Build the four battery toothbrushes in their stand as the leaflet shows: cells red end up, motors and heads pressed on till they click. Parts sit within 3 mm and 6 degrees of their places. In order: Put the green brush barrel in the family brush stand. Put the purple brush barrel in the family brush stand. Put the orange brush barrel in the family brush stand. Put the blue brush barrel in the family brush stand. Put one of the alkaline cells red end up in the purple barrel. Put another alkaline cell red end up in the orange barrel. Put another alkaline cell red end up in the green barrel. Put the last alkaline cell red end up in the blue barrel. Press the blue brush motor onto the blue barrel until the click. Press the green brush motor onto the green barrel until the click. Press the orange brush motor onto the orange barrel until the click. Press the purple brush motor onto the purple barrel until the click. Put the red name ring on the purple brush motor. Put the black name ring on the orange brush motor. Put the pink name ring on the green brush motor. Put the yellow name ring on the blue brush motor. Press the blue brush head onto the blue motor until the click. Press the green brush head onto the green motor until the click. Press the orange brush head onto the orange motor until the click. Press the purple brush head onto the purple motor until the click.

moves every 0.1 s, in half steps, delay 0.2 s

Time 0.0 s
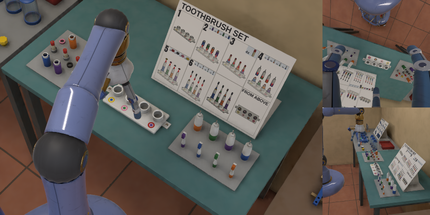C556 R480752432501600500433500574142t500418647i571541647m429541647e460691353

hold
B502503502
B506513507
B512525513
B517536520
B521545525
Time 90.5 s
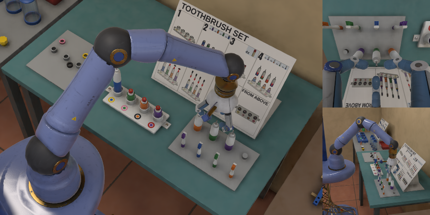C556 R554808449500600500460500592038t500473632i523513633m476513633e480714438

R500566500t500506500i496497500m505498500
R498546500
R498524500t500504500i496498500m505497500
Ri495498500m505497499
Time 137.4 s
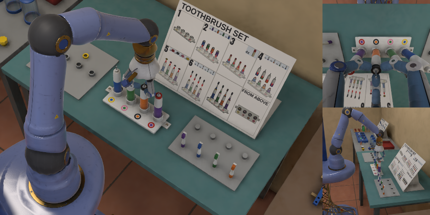C556 R498802475500600500460500592024t500479632i518510632m483509632e446697431

R500498500m498502501
R500484500i501501501
R500466500
R500456500
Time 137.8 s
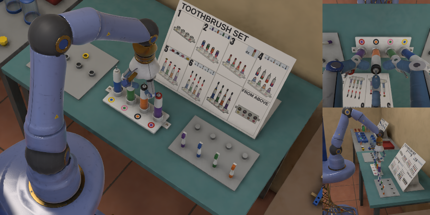C556 R498801475500600500460500592032t500476632i521512632m479512632e445696430

R496456504
R482468518
R464480536
R445490557
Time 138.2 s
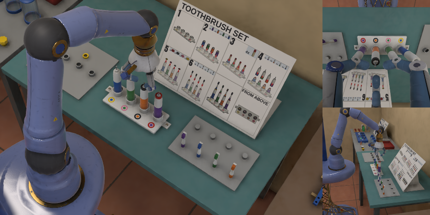C556 R496792477500600500460500592033t500476632i521512633m479512633e444695426

R433498567
R427504573
R425506575e474512536
R425508575
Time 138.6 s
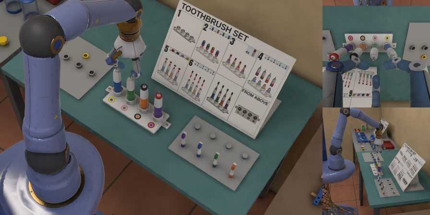C556 R483792490500600499460501592033t500476632i521512633m479512633e441696430

R425512575
R427514573
R425516575
R427518575
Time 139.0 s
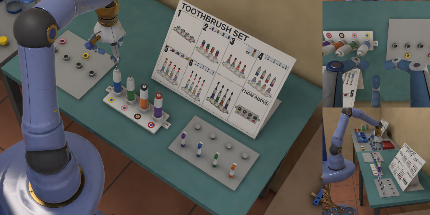C556 R467794506500600499460501592033t500476632i521512633m479512633e435700439

R427520575
R427522573
R427524571e467538550
R429528573
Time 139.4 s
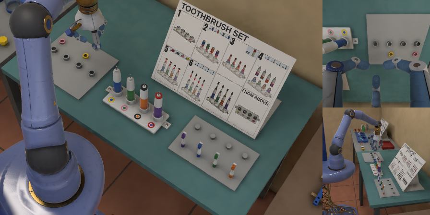C556 R451798522500600499460501592033t500476632i521512633m479512633e430706450

R429530573
R431534571
R431540569
R435550565
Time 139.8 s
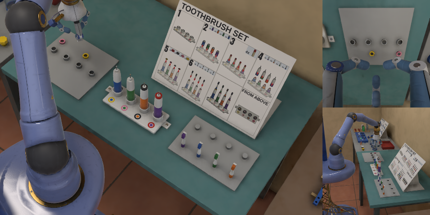C556 R435804537500600499460501592033t500476632i521512633m479512633e423717462

R441558559
R458566544
R476568528
R492558512
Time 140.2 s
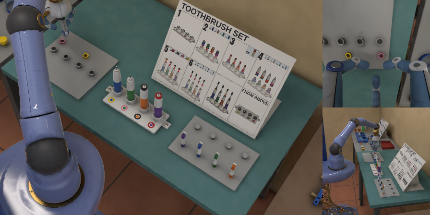C556 R423816550500600499460501592033t500476632i521512633m479512633e419732472

R500544502
R502524500
R500506500
hold
